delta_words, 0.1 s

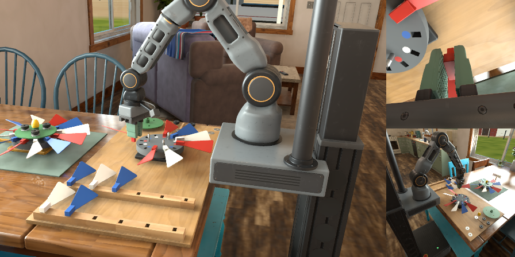R -179 464 1179, 0 100 -1, -51 -1 -86, 13. Base. Camera 1353, 1 35 94, 100 -4 0

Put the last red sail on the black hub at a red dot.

R right 7 down 2 away 64 tipaway 1 ccw 12 close 13 B500500500
